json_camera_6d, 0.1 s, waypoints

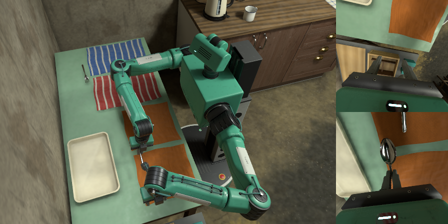R -143 202 1417, -15 62 77, 94 -14 30, 6. L -46 350 1107, -3 59 81, 95 -24 20, 60. Base. Camera 2139, 2 -60 -80
{"right": {"position": [-0.143, 0.202, 1.417], "rotation": [-0.296, -0.769, 0.567, 0.944, -0.143, 0.298], "gripper": 0.006}, "left": {"position": [-0.046, 0.350, 1.107], "rotation": [-0.313, -0.773, 0.551, 0.949, -0.239, 0.204], "gripper": 0.060}, "base": [0.000, 0.000, 0.000]}

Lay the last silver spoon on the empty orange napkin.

{"right": {"position": [-0.105, 0.239, 1.391], "rotation": [-0.324, -0.764, 0.558, 0.927, -0.138, 0.349], "gripper": 0.006}, "left": {"position": [-0.047, 0.350, 1.107], "rotation": [-0.313, -0.774, 0.551, 0.949, -0.239, 0.204], "gripper": 0.060}, "base": [0.000, 0.000, 0.000]}
